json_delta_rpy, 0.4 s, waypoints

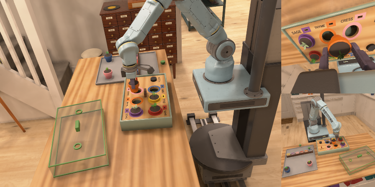R 518 215 140, 0 0 -100, -3 -100 0, 53. Base. Camera 433 1175 760, 5 -82 -57, -99 2 -11

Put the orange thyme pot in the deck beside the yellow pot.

{"arm": {"position": {"x": -5.2, "y": 29.2, "z": -31.4}, "rotation": {"roll": 0.1, "pitch": 0.0, "yaw": 0.0}, "grip": 0.68}, "base": {"forward": 0.0, "left": 0.1, "turn_left": 0.0}}
